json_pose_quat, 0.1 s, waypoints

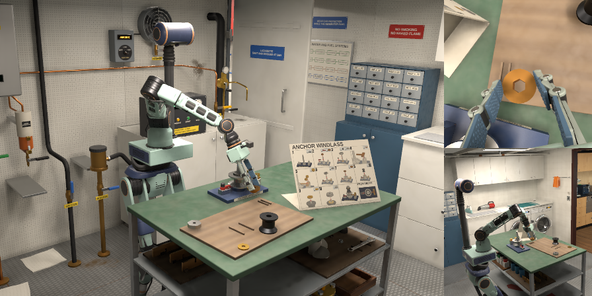R 631 90 969, 45 21 -87, 42 -91 0, 55. Base. Camera 1873 -1194 1640, -72 64 -28, 66 75 3
{"arm": {"position": [0.631, 0.090, 0.969], "rotation": [0.054, -0.943, -0.207, -0.253], "gripper": 0.055}, "base": [0.000, 0.000, 0.000]}

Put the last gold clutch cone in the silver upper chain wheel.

{"arm": {"position": [0.560, 0.127, 1.065], "rotation": [0.041, -0.954, -0.153, -0.254], "gripper": 0.046}}
